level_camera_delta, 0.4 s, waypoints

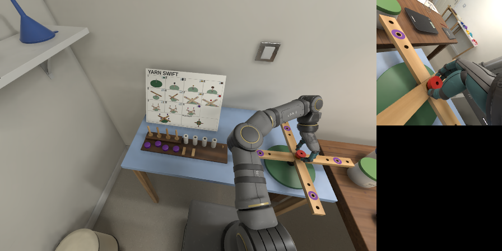R 477 566 323, 0 100 1, 19 1 -98, 32, tips 12 16 105, 18 61 105, 3 60 106. Base. Camera 683, 0 76 65, 100 0 0

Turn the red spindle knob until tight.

R499499500499395500511t500495500i500505500m500506500 B500500500
